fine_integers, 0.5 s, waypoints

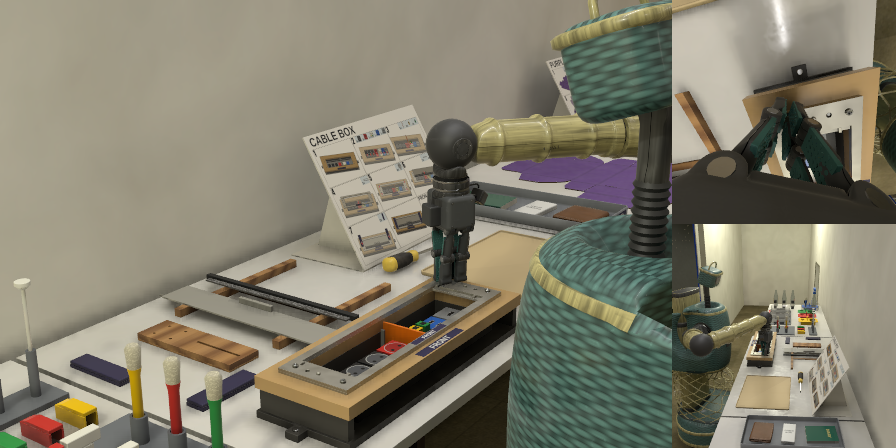R 557 -158 93, 0 -1 -100, -97 25 0, 7. Base. Camera -621 964 698, 77 -57 -30, -60 -80 -2
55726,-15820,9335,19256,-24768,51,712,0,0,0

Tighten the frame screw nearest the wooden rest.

55047,-15059,9335,4990,-30970,8,38,89,7,-6
